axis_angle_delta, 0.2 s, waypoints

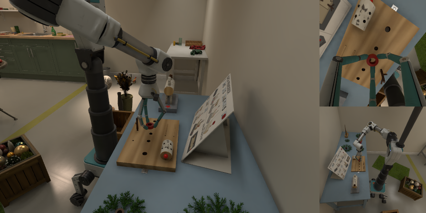R 410 -209 70, 0 0 -100, -99 -16 0, 29, tips 0 -21 199, 18 10 199, -18 10 199. Base. Camera 649 -829 511, -26 85 -46, 95 30 1

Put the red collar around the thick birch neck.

position: -0.1 6.7 3.4; rotation: 0.13 0.99 -0.01 0.2; gripper: 1.4; thumb: 0.0 1.0 -0.3; index: -1.3 -0.7 -0.4; middle: 1.4 -0.9 -0.5
base: 0.0 0.0 0.0
